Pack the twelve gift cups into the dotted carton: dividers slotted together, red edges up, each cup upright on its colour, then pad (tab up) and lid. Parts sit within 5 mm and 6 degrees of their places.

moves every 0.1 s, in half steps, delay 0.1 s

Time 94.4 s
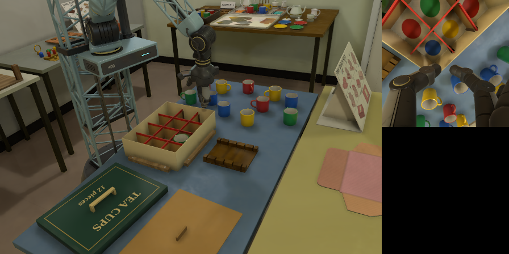C532 R506660563494599515471484594016t500480676i530625657m500519678r470623659e433507577

R557502592503474499500r500502498e543506523
R558508590502474501500
R556518587502476501500
R546532573502478501500r500503497
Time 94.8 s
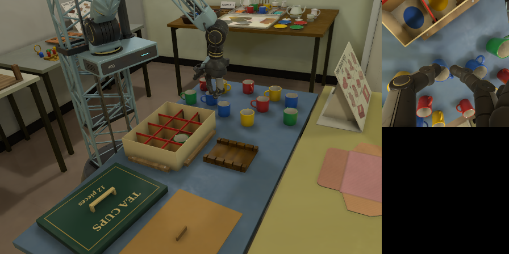C532 R518662583491598515454483587016t500480676i530625657m500519678r470622659e444510582

R532538554500482500500
R517526529501490498500
R507508509501496498500
R498500499
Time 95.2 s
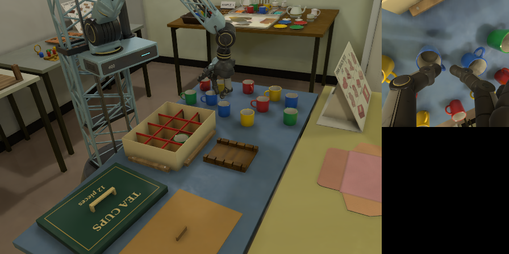C532 R522667590490598514446483582016t500480676i530625657m500519678r470622659e450514583

hold
hold
hold
R501520496t500502500m500498500r500502498
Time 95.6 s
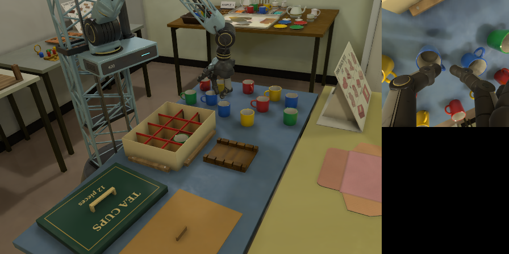C532 R522667590490598514446483582016t500480676i530625657m500519678r470622659e450514583

R504542495503502499500t500503499i500499501m500495498r500501499
R504546495t500501500i500500501m500499500r500502498
R501534496t500502501m500498501r500503497
R500518500t500504500m500498501
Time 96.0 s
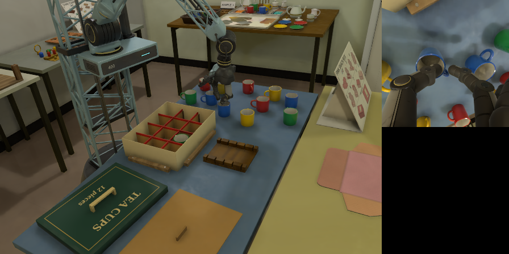C532 R523675589490598516447482583012t500481676i530625657m500516678r470621660e454519579

R502508501t500504500m500496500
Rt500505500m500495500
R499500502t500504500i500502498m500495500
Rt500505500m500496500
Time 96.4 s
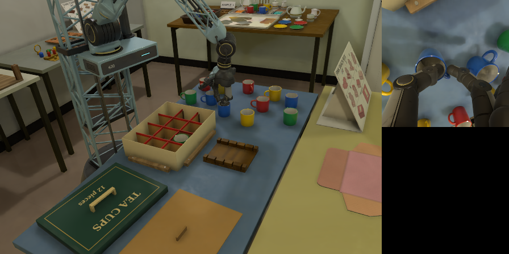C532 R523677589491598515447482583002t500486676i530623659m500512678r470621660e454520579

R500500500t500505500m500495500
Rt500507497i500500499m500488495r500502498
Rt500515492i500497502m500475486r500499501
R500498500t500521488i500494505m500466479r500495504
R500480500i500494505r500493506
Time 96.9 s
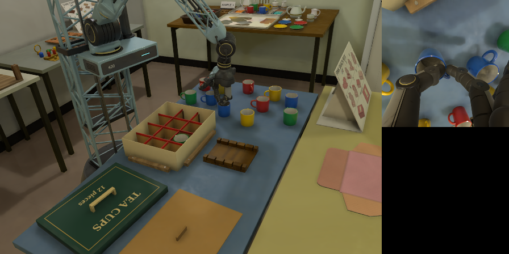C532 R523677589491598515447482583000t500489675i530617664m500509678r470619662e454520579

R500456500t500521489i500495504m500466480r500492506
R500428500500502500500i500496503r500493505
R497406497500506500500i500496503
R488400487500516500500
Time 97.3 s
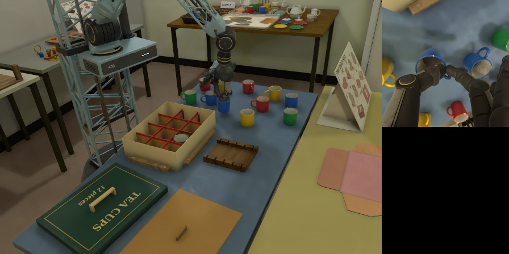C532 R523665589491598515448482583000t500489675i530611668m500509677r470608670e447512582

R475410474500526500500i500498501r500501499
R454438450502530501500
R437466431501532503500
R430488421501532503500i500497502e449478495
